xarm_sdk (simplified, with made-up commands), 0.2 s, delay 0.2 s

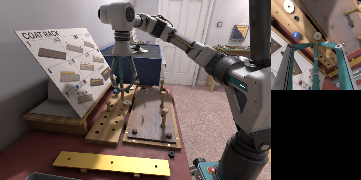R 606 -66 100, 1 0 -100, -23 97 0, 15, tips 0 -14 198, 12 7 199, -12 7 199. Base. Camera 551 505 362, 0 -91 -42, -100 -1 3
arm.set_servo_cartesian([605.9, -66.3, 100.3, 180.0, 0.5, -166.9])
arm.set_gripper_position(74)
arm.move_thumb(0.0, -13.6, 198.2)
arm.move_index(12.3, 7.4, 198.9)
arm.move_middle(-12.0, 7.3, 199.2)
base.move(0.0, 0.0, 0.0)

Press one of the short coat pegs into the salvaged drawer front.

arm.set_servo_cartesian([490.8, -98.8, 101.1, 179.7, -0.1, -156.7])
arm.set_gripper_position(69)
arm.move_thumb(0.0, 6.3, 190.8)
arm.move_index(-14.1, -7.6, 186.2)
arm.move_middle(14.2, -8.1, 186.5)
base.move(-0.1, 0.0, 0.0)
